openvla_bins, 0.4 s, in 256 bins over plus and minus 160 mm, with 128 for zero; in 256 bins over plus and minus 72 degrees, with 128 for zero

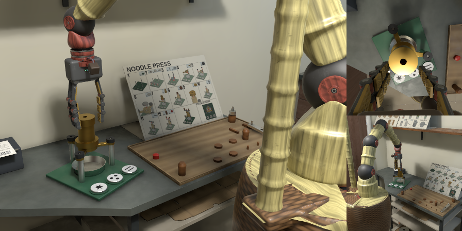R -250 8 1036, 0 93 36, 81 -21 54, 63. Base. Camera 1372, 1 -94 -35

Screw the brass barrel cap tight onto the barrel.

116 121 147 128 128 128 122 128 128 128
